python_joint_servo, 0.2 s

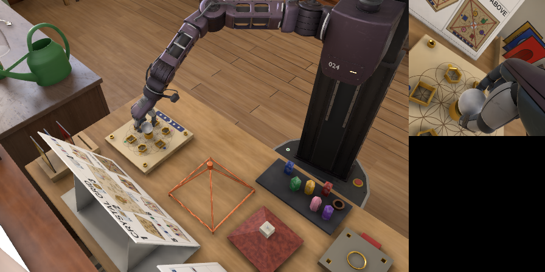R joints 101 62 -121 69 80 -39 37, 583 -460 63, 0 0 -100, 94 -34 0, 22, tips 12 15 105, 12 62 105, 5 38 52, -9 36 47, -18 35 42. Torso joints 572. Base. Camera 1073 186 881, -52 -42 -75, -59 81 -5
arm.servo_j([1.758, 1.085, -2.117, 1.208, 1.401, -0.685, 0.644])
arm.gripper.move(0.022)
arm.move_thumb(0.012, 0.015, 0.105)
arm.move_index(0.012, 0.062, 0.105)
arm.move_middle(0.005, 0.038, 0.052)
arm.move_ring(-0.009, 0.036, 0.047)
arm.move_little(-0.018, 0.035, 0.042)
torso.move(0.572)
base.move(0.000, 0.000, 0.000)

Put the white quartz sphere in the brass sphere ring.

arm.servo_j([1.751, 1.082, -2.127, 1.208, 1.397, -0.671, 0.656])
arm.gripper.move(0.007)
arm.move_thumb(0.014, 0.028, 0.103)
arm.move_index(0.014, 0.050, 0.103)
arm.move_middle(0.005, 0.037, 0.053)
arm.move_ring(-0.009, 0.036, 0.046)
